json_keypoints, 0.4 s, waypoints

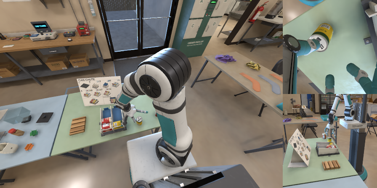R 379 139 157, 5 -25 -97, 99 16 1, 65, tips 0 -40 147, 113 -36 129, 23 33 147, -24 33 147, -111 -36 131. Base. Camera 15 168 879, 61 -16 -77, -26 -97 0
{"arm": {"points": [372.5, 168.7, 273.5, 337.2, 132.1, 156.9, 421.0, 145.7, 158.1], "thumb": [0.0, -40.4, 147.0], "index": [112.6, -36.5, 129.2], "middle": [23.3, 33.1, 146.8], "ring": [-23.8, 32.7, 146.9], "little": [-111.3, -36.2, 130.6]}, "base": [0.0, 0.0, 0.000]}

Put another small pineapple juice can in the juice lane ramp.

{"arm": {"points": [359.1, 135.3, 230.8, 326.2, 85.8, 118.1, 409.7, 103.6, 118.3], "index": [111.2, -36.3, 130.9], "middle": [23.4, 33.1, 146.8], "ring": [-23.3, 33.1, 146.8], "little": [-112.3, -36.9, 129.5]}, "base": [0.0, 0.1, 0.000]}
